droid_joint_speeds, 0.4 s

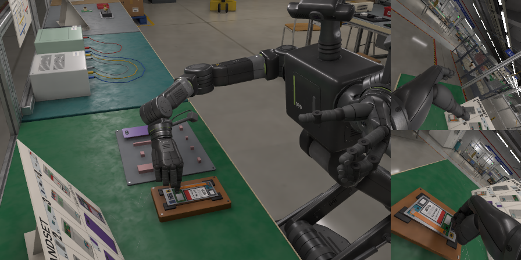R joints 93 7 -82 60 114 -56 -48, 569 129 48, 0 21 -98, -1 98 21, 0, tips 21 44 80, 18 47 124, 6 44 75, -10 40 66, -22 39 60. L joints 17 76 45 133 41 -95 133, 417 495 381, 99 -6 -15, -4 -99 11, 96, tips 15 12 123, 21 -106 124, 4 -106 125, -13 -107 122, -28 -104 102. Torso joints 180. Base. Camera 752 903 665, -26 -84 -48, -96 30 0

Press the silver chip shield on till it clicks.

[-0.06, 0.00, 0.00, 0.02, -0.02, 0.04, 0.00, 1.00, 0.000, 0.000, 0.000, 0.000, 0.000, 0.000, 0.000, 0.000, 0.000, 0.000, 0.000, 0.000, 0.000, 0.000, 0.000, 0.00, 0.00, 0.00, 0.00, 0.00, 0.00, 0.00, 0.00, 0.000, 0.000, 0.000, 0.000, 0.000, 0.000, 0.000, 0.000, 0.000, 0.000, 0.000, 0.000, 0.000, 0.000, 0.000, 0.000, 0.000, 0.000, 0.000]
